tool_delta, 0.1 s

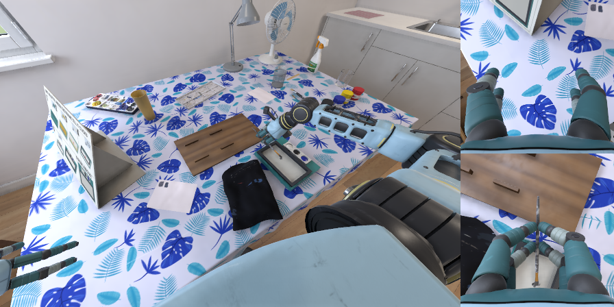R 139 486 469, -44 85 30, 56 0 83, 0, tips 19 -7 130, 19 9 130, -19 8 130, -19 -8 131. L -456 444 36, -1 86 50, 100 0 2, 112, tips 19 66 131, 19 -66 131, -19 -66 131, -19 66 131. Base. Head -26 52. Camera 566, 0 79 61, 100 0 0

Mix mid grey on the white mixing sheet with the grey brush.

R506499504500500500500t500509496i500482491m500482491r500518491 L500500500 B500500500
